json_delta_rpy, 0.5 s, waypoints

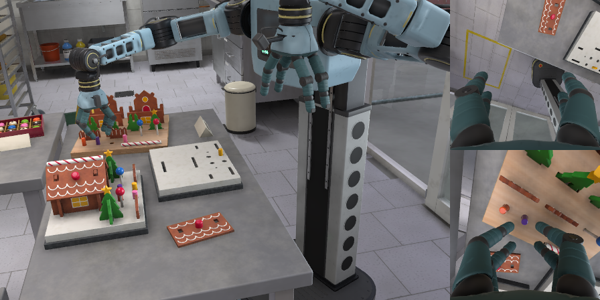R 549 -338 68, -1 0 -100, -100 -4 1, 32, tips 19 -24 131, 19 24 131, -19 23 131, -19 -23 131. L 358 328 301, 0 0 -100, 0 -100 0, 112, tips 19 66 131, 19 -66 131, -19 -66 131, -19 66 131. Base. Camera 916 945 563, -49 -77 -41, -83 56 -4

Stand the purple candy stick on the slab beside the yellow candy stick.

{"right": {"position": {"x": -0.1, "y": 1.0, "z": -2.8}, "rotation": {"roll": -0.1, "pitch": -0.2, "yaw": 0.0}, "grip": 0.29, "thumb": {"thumb_x": 0.0, "thumb_y": 0.1, "thumb_z": 0.0}, "index": {"index_x": 0.0, "index_y": 0.5, "index_z": 0.2}, "middle": {"middle_x": 0.0, "middle_y": 0.3, "middle_z": 0.1}, "ring": {"ring_x": 0.0, "ring_y": 0.5, "ring_z": 0.4}}, "left": {"position": {"x": -0.1, "y": 0.2, "z": -0.1}, "rotation": {"roll": -0.1, "pitch": 0.0, "yaw": 0.0}}, "base": {"forward": 0.0, "left": 0.1, "turn_left": 0.0}}
